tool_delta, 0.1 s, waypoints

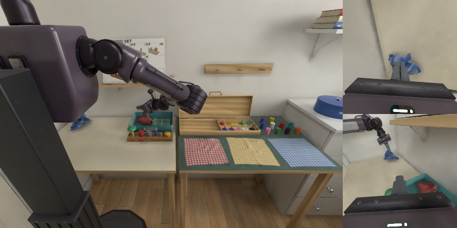R -222 448 917, -83 34 45, 45 -7 89, 0. L -686 535 1050, 3 95 32, -22 32 -92, 1. Base. Camera 1482, -1 48 88, 100 2 0

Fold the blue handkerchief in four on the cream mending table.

R500500500500499499500 L522490477509507500499 B500500500
